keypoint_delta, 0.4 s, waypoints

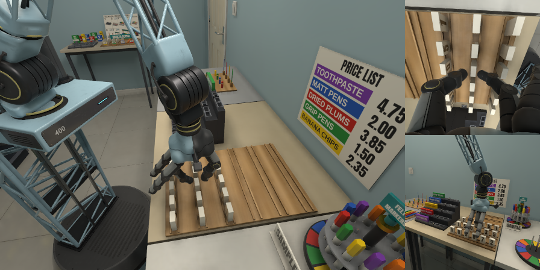R -33 447 380, 5 100 1, -99 5 -15, 22, tips 0 -24 176, 30 125 157, 0 21 178, -30 125 157. Base. Camera 525, -2 61 79, 100 3 0

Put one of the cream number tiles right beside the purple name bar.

R501518500503500501494500499t500500500i500500500m500500500r500500500 B500500500
